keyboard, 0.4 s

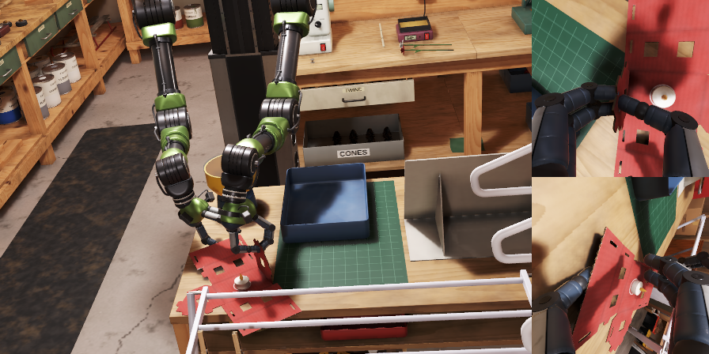R -241 1031 1567, 69 62 -36, 55 -78 -29, 60, tips 0 -39 145, 12 38 147, -12 38 147. L -146 998 1443, 37 90 -21, -88 27 -40, 0, tips 0 5 127, 12 -10 128, -12 -7 130. Base. Camera 1078, -6 48 88, 99 13 0

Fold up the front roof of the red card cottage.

R> d1 r26 s8 k1 l2 L> a1 f1 w1 thumb 0 0 1 middle 0 1 -1
